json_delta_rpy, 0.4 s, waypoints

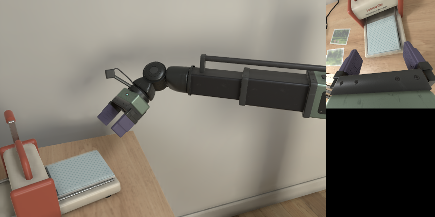R 728 -330 949, 80 26 -54, 20 -96 -17, 94. Camera 838 419 1401, -29 -83 -48, -94 33 0

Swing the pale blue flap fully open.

{"arm": {"position": {"x": 0.0, "y": 0.0, "z": -45.1}, "rotation": {"roll": 0.3, "pitch": -1.0, "yaw": 0.0}}}
